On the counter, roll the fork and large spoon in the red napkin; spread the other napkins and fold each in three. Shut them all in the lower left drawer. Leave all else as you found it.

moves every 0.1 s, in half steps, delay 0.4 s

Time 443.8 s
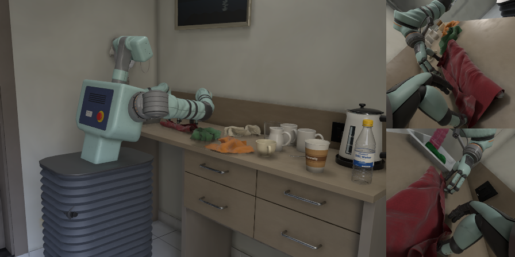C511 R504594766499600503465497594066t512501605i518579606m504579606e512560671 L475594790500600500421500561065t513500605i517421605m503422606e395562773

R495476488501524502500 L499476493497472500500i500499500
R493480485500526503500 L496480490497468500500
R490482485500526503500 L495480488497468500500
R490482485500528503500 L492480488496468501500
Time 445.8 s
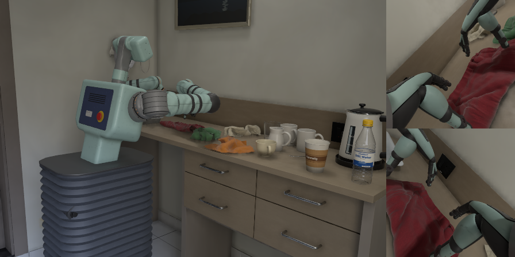C511 R497582755492599510554496584079t512492604i517583606m504586606e521550664 L471581781506599490410501457080t513507604i518414605m503414606e374549775

R492500488501518502500 L495500488497478500500
R495500491501512502500 L496498490499486498500
L499496493500492500500
R498496494498502501500 L499496496500496500500
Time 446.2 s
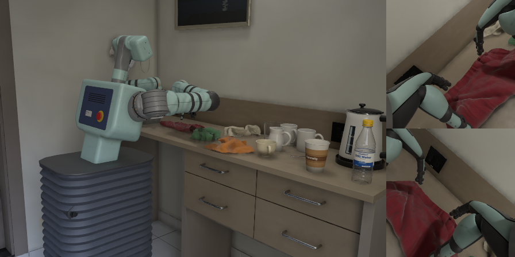C511 R495582753491599512567497574079t512492604i517583606m504586606e520548665 L470582778509599489421500439080t513507604i518414605m503414606e374548775

hold
R500496497
hold
hold
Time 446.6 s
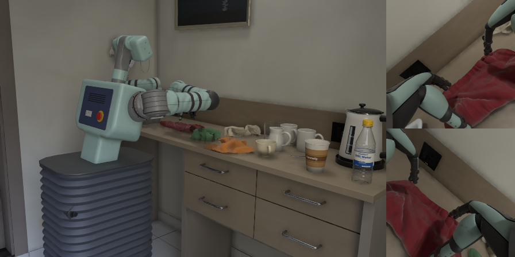C511 R494583752491599513573497569079t512492604i517583606m504586606e520547666 L470582777511599489427500432080t513507604i518414605m503414606e374547775

hold
R499502496 L500502497
R499508496 L500508497
R497514497 L500514497
R497518497 L500518497
R496520495 L500520497
R496522495500500503500 L500520497
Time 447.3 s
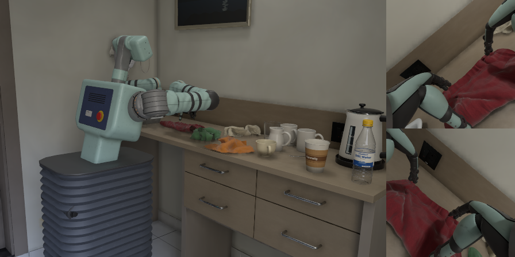C511 R494584751491599513573497569079t512492604i517583606m504586606e520548666 L470583777511599489427500432080t513507604i518414605m503414606e374547775

R496522495 L500522497
R496520495 L500522497
R496520495 L502520499
R496522495498500501500 L502520499
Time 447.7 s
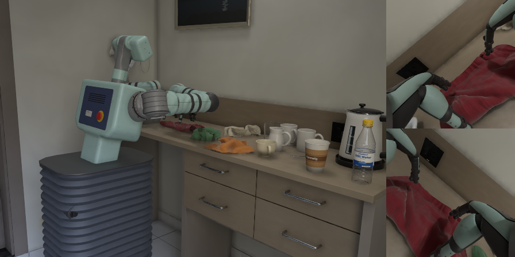C511 R493588751491599513573497569079t512492604i517583606m504586606e520550666 L470587777511599489427500432080t513507604i518414605m503414606e374549775

R497522497 L500520497
R497520497 L500520497
R497514497 L500516497
R497508497 L500508497
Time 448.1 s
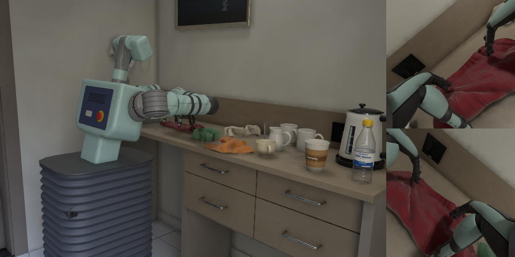C511 R492594751490599512573499569079t512492604i517583606m504586606e519554665 L470594777510599489427500432080t513507604i518414605m503414606e374553775

L499502498
R499500496
hold
hold
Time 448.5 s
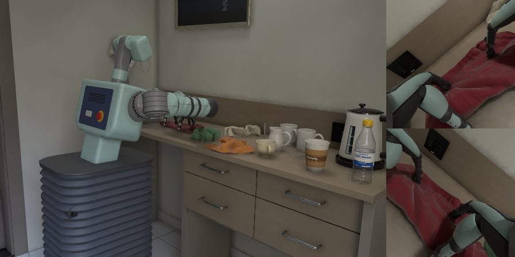C511 R492598751490599512573499569079t512492604i517583606m504586606e519557665 L470598777511599489427500432080t513507604i518414605m503414606e374555775

Rt500505501i500501500m499497500 Lt500497500i500502500m500502500
Rt500507500i500499499m499495500 Lt500495500i500504500m500505500
Lt500495500i500504500
Rt500505500m500495500 L500498497t500496500i500504500m500505500
Rt500505500i500497499m500494500 Lt500495500i500505500m500505500
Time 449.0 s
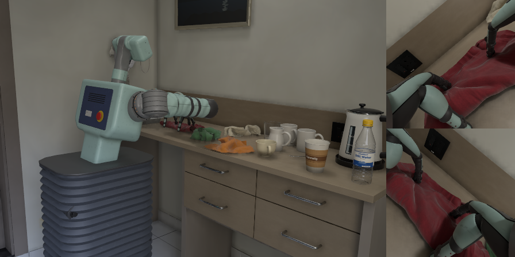C511 R492599751490599512573499569079t512493604i517583606m504586605e519557665 L470598777511599489427500432080t513507604i518414605m504414605e374555775

Rt500506500i500495500 Lt500495500m500505500
Ri500494500m500494500 L500498497t500495500i500504500m500506500
Rt500506500i500494500m500494500 Lt500495500i500504500m500506500
Rt500506500i500494500m500494501 Lt500495500i500505500m500506501
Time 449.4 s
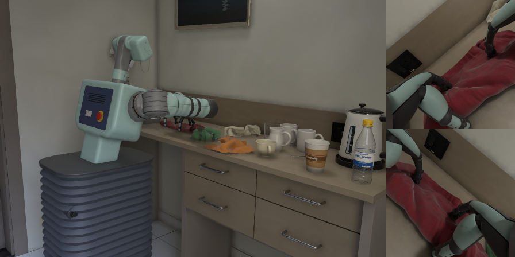C511 R492599751490599512573499569070t512500604i518582605m503583605e519557665 L470598778511599489427500432070t513501605i517419605m504418605e374555775

Ri500494500m500494501 Lt500495500m500505501
Rt500505500i500494500m500495501 Lt500495500i500505500m500505501
Rt500505500i500494500m500495500 Lt500496500i500505500m500505500
Ri500495500m500495500 Lt500496500i500505500m500505500
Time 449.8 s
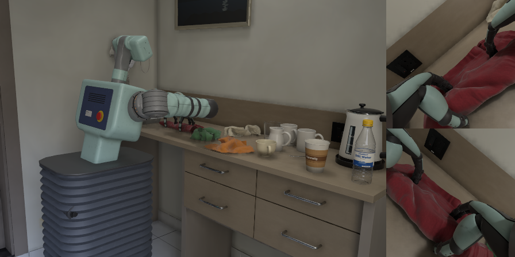C511 R492599751490599512573499569058t512506604i517575605m504578604e519557665 L470598778511599489427500432059t513496605i517425605m504423605e374555775

Rt500504500i500495500m500495500 Lt500496500i500505500m500505500
Rt500504500i500495500m500495500 Lt500496500i500505500m500505500
Ri500495500m500495500 Lt500496500i500505500m499505500
Rt500504500i500495500m500495500 Lt500496500i500505500m499505500
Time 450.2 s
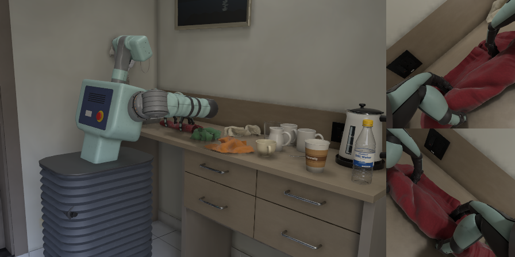C511 R492599751490599512573499569047t512511604i517568605m504573605e519557665 L470598778511599489427500432049t513491605i517430605m504428605e374555775

Ri500495500m500495500 Lt500496500i500505500m500505500
Rt500504500i500495500 Lt500496500i500505500m500505500
Rt500504500i500495500m500496501 Lt500496500i500505500m500505500
Ri500495500m500496501 Lt500496500i500505500m500504500
